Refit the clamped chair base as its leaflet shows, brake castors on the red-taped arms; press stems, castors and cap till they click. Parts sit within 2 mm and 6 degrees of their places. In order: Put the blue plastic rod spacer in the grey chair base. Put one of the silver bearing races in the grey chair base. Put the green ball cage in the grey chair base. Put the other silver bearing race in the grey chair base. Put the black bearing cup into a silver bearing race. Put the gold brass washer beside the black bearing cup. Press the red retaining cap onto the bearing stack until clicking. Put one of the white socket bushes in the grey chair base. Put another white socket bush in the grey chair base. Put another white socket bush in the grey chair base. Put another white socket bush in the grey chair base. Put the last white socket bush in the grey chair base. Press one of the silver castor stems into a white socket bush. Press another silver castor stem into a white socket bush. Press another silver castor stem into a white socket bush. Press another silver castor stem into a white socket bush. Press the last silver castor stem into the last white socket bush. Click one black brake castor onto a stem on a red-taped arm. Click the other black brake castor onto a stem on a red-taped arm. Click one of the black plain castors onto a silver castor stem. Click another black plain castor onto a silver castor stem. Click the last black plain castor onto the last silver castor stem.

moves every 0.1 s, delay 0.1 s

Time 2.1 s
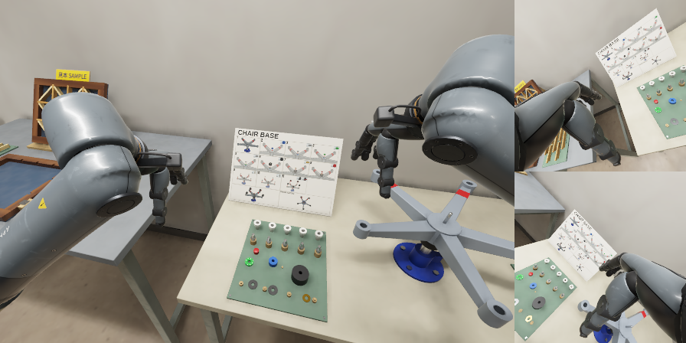C536 R554564341499600500501500600096t517487622i529606624m506607625r482607621e617564270 L455577335499600499500499400096t517513622i529394623m506393625r482393621e393586278 E500536

R500480500e500480500 L500479500e500480500
R500481500e500480500 L500481500e500480499
R500482500e501480499 L500482500e499481498
R500485500e501482498 L500485500e499482496
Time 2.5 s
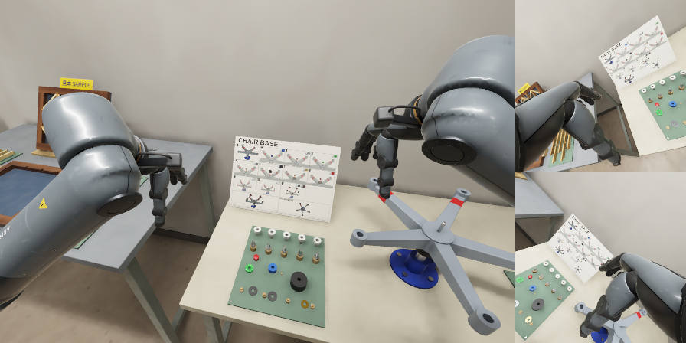C536 R554564341499600500501500600096t517487622i529606624m506607625r482607621e618565270 L455578335500600499500499400096t517513622i529394623m506393625r482393621e393587277 E500536

R500490499e501488498 L500490499e499488497
hold
R500499500
hold
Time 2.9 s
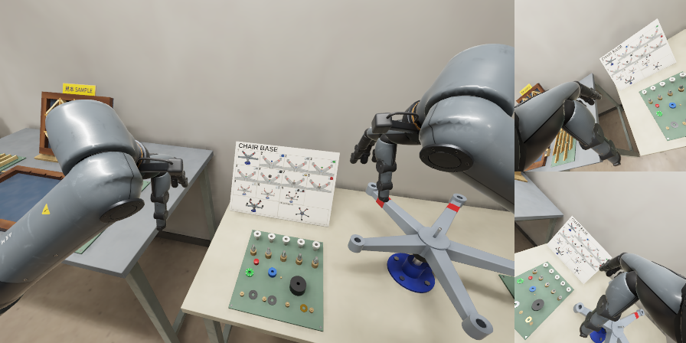C536 R554566341499600500501500600096t517487622i529606623m506607625r482607621e618565270 L455579335499600499500499400096t517513622i529394623m506393625r482393621e392587277 E500536

hold
R500499500
E499500
L500499500 E485503
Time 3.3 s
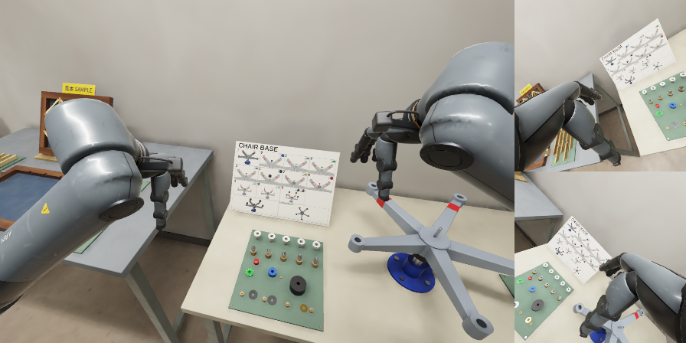C536 R554565341499600500501500600096t517487622i529606623m506607625r482607621e618565270 L455579335500600499500499400096t517513622i529394623m506393625r482393621e392587277 E500536

E458508
E424514
E392519
E372523
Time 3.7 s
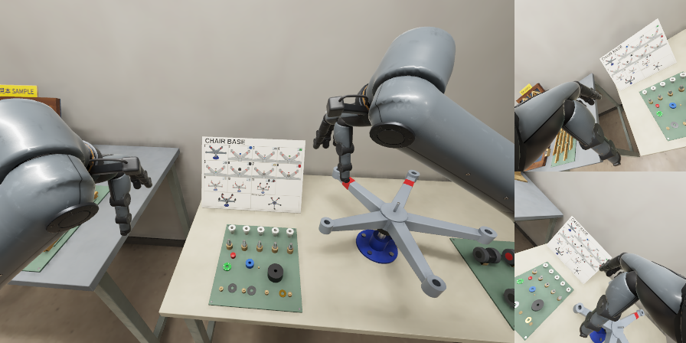C539 R522564353499600500474500597096t517487622i529606623m506607625r482607621e602564300 L428578320500600499526499404096t517513622i529394623m506393625r482393621e383586247 E485539

E365524
E374523
E396519
E430513
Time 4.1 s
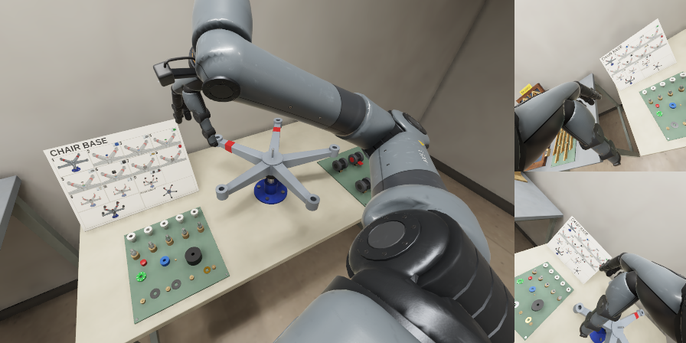C544 R454562348499600500427500569096t517487622i529606623m506607625r482607621e549562345 L390576270500600499573499432096t517513622i529394623m506393625r482393621e390584185 E453545

hold
hold
hold
hold
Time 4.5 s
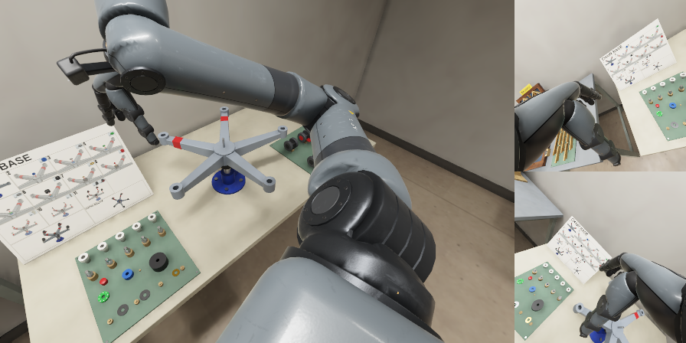C546 R439562341499600499419500559096t517487622i529606623m506607625r482607621e534562351 L386575256500600499581499442096t517513622i529394623m506393625r482393621e397583172 E446546

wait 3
E510500
E534500
E567500
E598500
